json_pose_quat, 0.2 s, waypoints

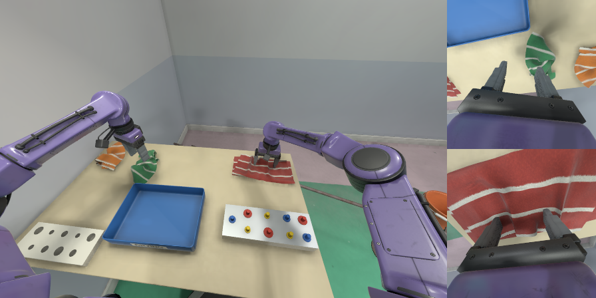R 638 -179 814, 1 0 -100, 16 99 0, 87. L 521 360 971, 0 0 -100, 38 92 0, 59. Base. Head 3 44. Camera 131 5 1396, 72 4 -69, 5 -100 0
{"right": {"position": [0.638, -0.179, 0.814], "rotation": [0.003, 0.080, 0.997, 0.000], "gripper": 0.087}, "left": {"position": [0.521, 0.360, 0.971], "rotation": [0.002, -0.196, -0.981, 0.000], "gripper": 0.059}, "base": [0.000, 0.000, 0.000], "head": [0.053, 0.769]}

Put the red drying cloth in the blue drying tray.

{"right": {"position": [0.637, -0.180, 0.810], "rotation": [-0.001, 0.080, 0.997, -0.001], "gripper": 0.094}}
